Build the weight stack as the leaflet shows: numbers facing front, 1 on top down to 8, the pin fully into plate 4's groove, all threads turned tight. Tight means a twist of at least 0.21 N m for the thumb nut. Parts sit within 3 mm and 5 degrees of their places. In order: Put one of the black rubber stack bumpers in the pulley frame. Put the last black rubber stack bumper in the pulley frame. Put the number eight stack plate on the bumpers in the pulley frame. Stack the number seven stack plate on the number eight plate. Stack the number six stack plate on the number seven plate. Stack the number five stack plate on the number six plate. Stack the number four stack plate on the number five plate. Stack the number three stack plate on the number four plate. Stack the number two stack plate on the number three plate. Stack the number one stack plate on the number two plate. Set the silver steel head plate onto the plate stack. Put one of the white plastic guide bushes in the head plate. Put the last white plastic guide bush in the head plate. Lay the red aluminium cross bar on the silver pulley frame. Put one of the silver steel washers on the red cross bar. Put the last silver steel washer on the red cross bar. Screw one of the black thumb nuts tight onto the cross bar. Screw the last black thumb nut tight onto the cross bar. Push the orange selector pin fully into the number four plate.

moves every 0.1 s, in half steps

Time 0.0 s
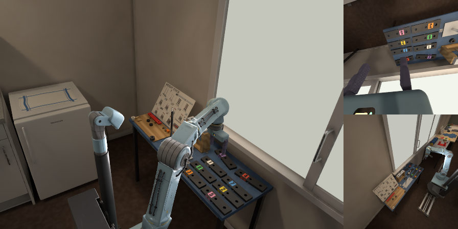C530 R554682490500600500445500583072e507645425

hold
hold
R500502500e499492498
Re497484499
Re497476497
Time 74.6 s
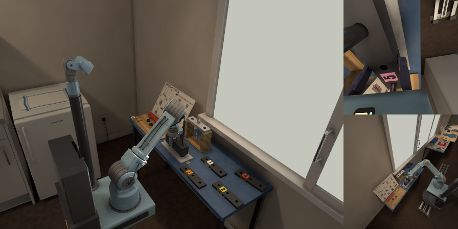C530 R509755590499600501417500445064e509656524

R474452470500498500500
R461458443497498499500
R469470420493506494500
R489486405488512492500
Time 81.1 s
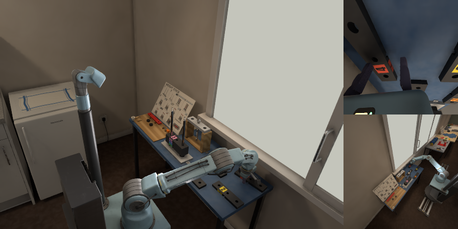C530 R617772519507600506424509435064e561687466

R531506522
R527512517
R516522508
R506526504500500500492
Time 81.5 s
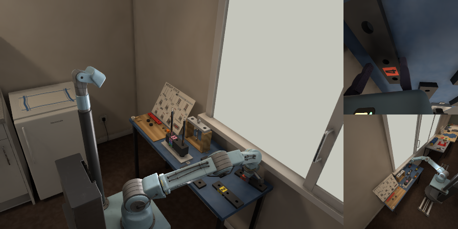C530 R624775523507600506424509435064e562695471

R503520503
R506506504
hold
hold
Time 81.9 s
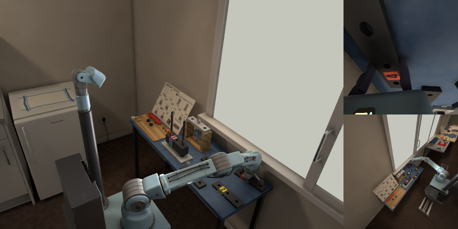C530 R625777524507600506424509435056e563698472

R500500500500500500460
R500500500500500500460
R500500500500500500490
R500500500500500500490
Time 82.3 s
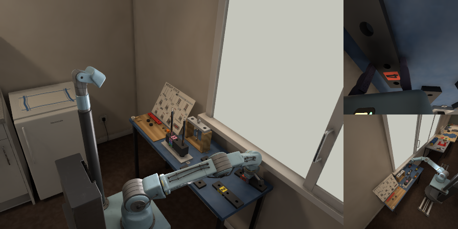C530 R625777524507600506424509435056e563698472

R500500500500500500490
hold
hold
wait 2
R496480491e500482485
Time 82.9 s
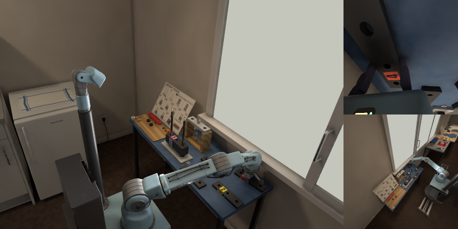C530 R625777523507600506425509435055e563698472

R492462475e500460470
R484462442499502498500e500438442
R473468420501504497500
R451460429502504499500
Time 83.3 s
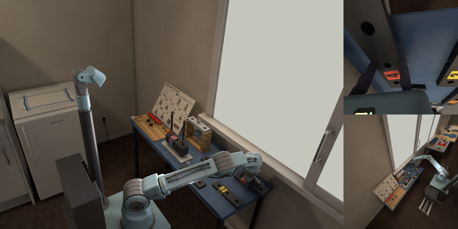C530 R620772510506600504423507436055e563687461

R432444466500504500500
R427434517500502500500
R431434553500502500500
R432432570500502500500
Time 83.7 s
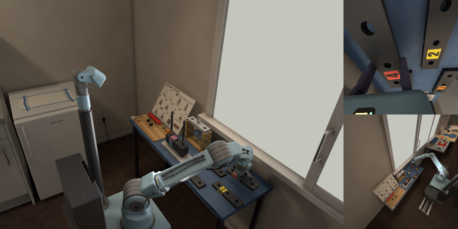C530 R604760515505600503422506438055e556671458

R432432572500502500500
R434432571502502499500
R433434569502502499500e466462532
R431434568500502500500
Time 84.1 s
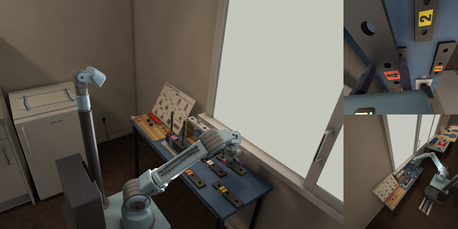C530 R590747529504600502421504439055e548662466

R433434569500502500500
R433434569
R433434567502502499500
R433434567500502500500
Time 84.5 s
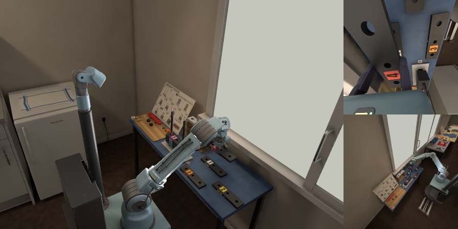C530 R577736542503600502420504440055e540655474

R433434569500502500500
R433434569502502499500
R431434568502502499500
R433434567500502500500
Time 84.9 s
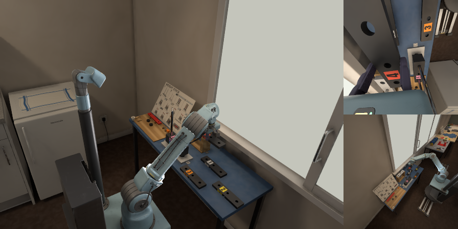C530 R560722559502600501419502442055e531651483

R435436566500502500500
R435436566500502500500e466500542
R433434567502502499500
R433436569502502499500
